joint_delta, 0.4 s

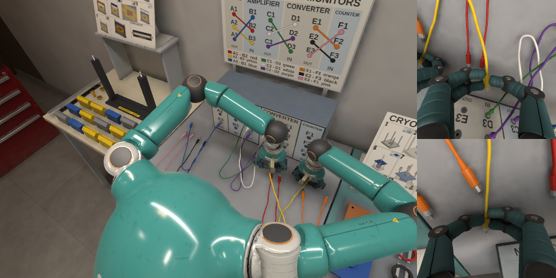R joints 93 74 -70 116 79 -77 -17, 489 -217 -1, 12 2 -99, 13 99 4, 4, tips 0 -11 128, 12 9 129, -12 10 130. L joints 129 27 -91 96 95 -78 27, 439 -80 62, 12 5 -99, -37 93 0, 3, tips 0 12 129, 12 -9 130, -12 -9 131. Torso joints 375. Base. Camera -114 -258 868, 52 43 -74, 55 -83 -10

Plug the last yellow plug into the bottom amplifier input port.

R513508510506518486499496t500512492i500490495m500489494 L500500500500500500500497t500487492i500509495m500511494 B500500500
